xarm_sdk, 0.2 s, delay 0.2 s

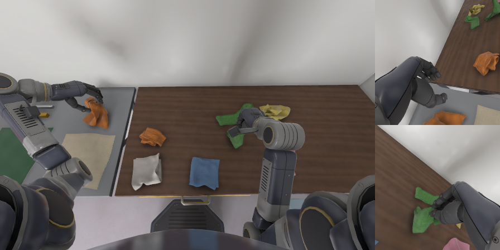R 420 -209 959, 15 0 -99, 99 1 15, 0, tips 16 39 125, 22 52 126, 5 50 127, -13 47 121, -27 49 109. L 495 372 1002, 15 -19 -97, -61 75 -25, 40, tips 15 -19 125, 21 -74 126, 4 -75 125, -12 -75 122, -28 -77 109. Base. Head 0 57. Camera 102 1 1471, 54 0 -84, 0 -100 0
right.set_servo_cartesian([419.9, -209.1, 959.0, 171.5, -0.1, 90.7])
right.set_gripper_position(0)
right.move_thumb(16.0, 38.5, 125.2)
right.move_index(21.9, 51.9, 125.9)
right.move_middle(5.3, 50.1, 126.6)
right.move_ring(-12.8, 47.1, 121.2)
right.move_little(-27.1, 48.6, 109.5)
left.set_servo_cartesian([495.1, 371.7, 1001.8, -165.8, -0.3, -141.2])
left.set_gripper_position(352)
left.move_thumb(15.2, -19.5, 124.8)
left.move_index(20.6, -73.8, 125.8)
left.move_middle(3.8, -74.6, 125.4)
left.move_ring(-12.2, -75.3, 121.9)
left.move_little(-27.9, -77.1, 109.3)
base.move(0.0, 0.0, 0.0)
head.move(-0.1, 57.4)

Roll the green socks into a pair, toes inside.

right.set_servo_cartesian([420.4, -206.6, 974.4, 170.0, -0.4, 91.2])
right.set_gripper_position(1)
right.move_thumb(20.3, 80.8, 101.3)
right.move_index(18.5, 29.0, 113.9)
right.move_middle(4.9, 35.7, 118.9)
right.move_ring(-12.7, 46.9, 121.1)
right.move_little(-27.0, 48.5, 109.5)
left.set_gripper_position(348)
left.move_thumb(15.3, -19.5, 124.8)
left.move_index(20.6, -74.0, 125.9)
left.move_middle(3.8, -74.5, 125.1)
left.move_ring(-12.2, -76.1, 121.8)
left.move_little(-27.8, -77.6, 109.3)
